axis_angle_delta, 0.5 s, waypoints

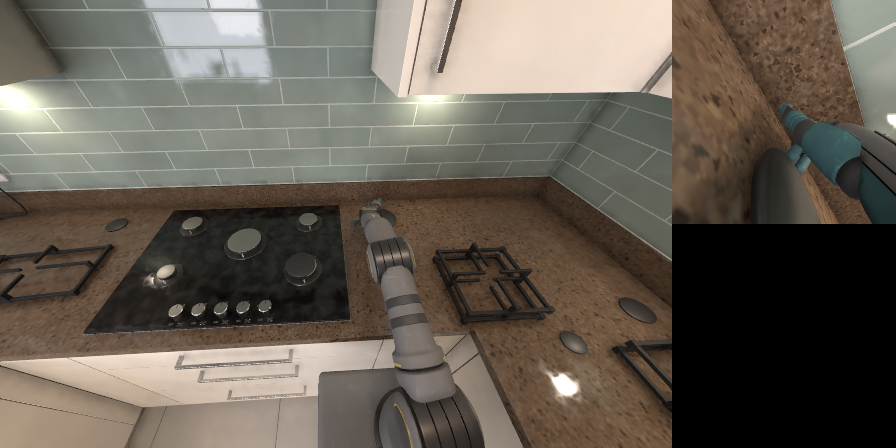R 748 -64 -12, 29 -38 -88, 90 -19 38, 0, tips 54 80 67, 19 69 88, 4 72 94. Base. Head -3 43. Camera 23 155 620, 73 -4 -68, -5 -100 0

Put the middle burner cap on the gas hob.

position: -8.9 -0.2 0.0; rotation: -0.01 0.98 -0.20 3.6; thumb: 0.0 0.0 0.1; index: 0.0 -0.3 0.0; middle: 0.0 -0.1 0.0
base: 0.0 0.0 0.0
